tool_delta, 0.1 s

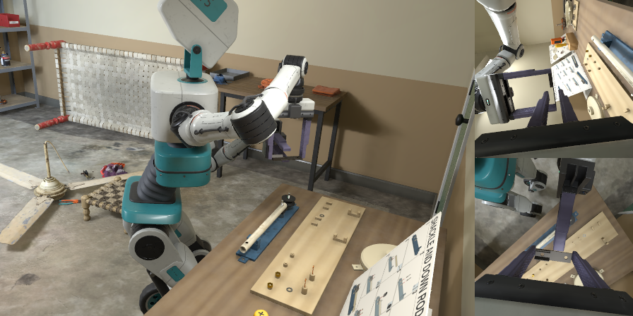R 175 450 1140, 1 100 -3, 97 -1 22, 93. L 177 461 1168, 22 0 -98, 0 100 0, 24. Base. Camera 701, 2 38 92, 100 -6 0

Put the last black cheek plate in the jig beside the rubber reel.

R500500500500500500490 L500500520500499501500 B500500500
